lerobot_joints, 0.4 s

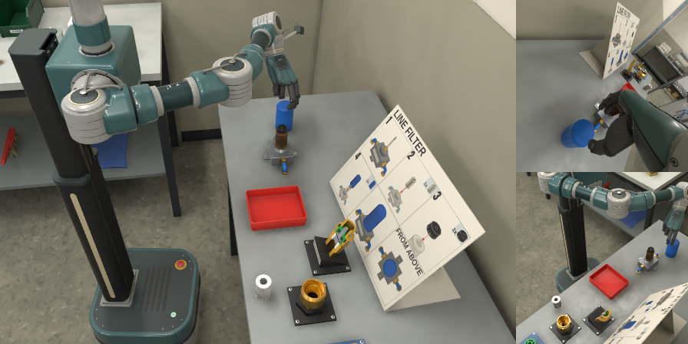R joints 89 -23 -92 54 -116 116 -46, 518 211 130, 0 0 -100, 46 -89 0, 61, tips 15 9 124, 23 85 126, 6 85 125, -10 41 65, -22 39 58. Torso joints 726. Base. Camera 425 -958 968, 1 71 -70, 100 0 1
{"j1.pos": 88.6, "j2.pos": -23.3, "j3.pos": -92.0, "j4.pos": 54.2, "j5.pos": -115.7, "j6.pos": 115.5, "j7.pos": -45.5, "grip.pos": 63, "thumb_x.pos": 15.1, "thumb_y.pos": 9.1, "thumb_z.pos": 124.4, "index_x.pos": 23.4, "index_y.pos": 84.9, "index_z.pos": 125.6, "middle_x.pos": 6.1, "middle_y.pos": 84.6, "middle_z.pos": 125.4, "ring_x.pos": -9.8, "ring_y.pos": 40.9, "ring_z.pos": 64.8, "little_x.pos": -21.7, "little_y.pos": 39.3, "little_z.pos": 58.3, "t1.pos": 725.8, "forward.pos": 0.0, "left.pos": 0.0, "turn_left.pos": 0.0}

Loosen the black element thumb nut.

{"j1.pos": 88.6, "j2.pos": -22.9, "j3.pos": -92.0, "j4.pos": 54.7, "j5.pos": -115.6, "j6.pos": 115.7, "j7.pos": -45.4, "grip.pos": 63, "thumb_x.pos": 14.7, "thumb_y.pos": 9.3, "thumb_z.pos": 124.9, "index_x.pos": 23.3, "index_y.pos": 84.7, "index_z.pos": 125.6, "middle_x.pos": 6.8, "middle_y.pos": 84.8, "middle_z.pos": 125.4, "ring_x.pos": -9.8, "ring_y.pos": 39.9, "ring_z.pos": 65.8, "little_x.pos": -21.4, "little_y.pos": 39.3, "little_z.pos": 58.6, "t1.pos": 725.9, "forward.pos": -0.2, "left.pos": -0.2, "turn_left.pos": 0.0}
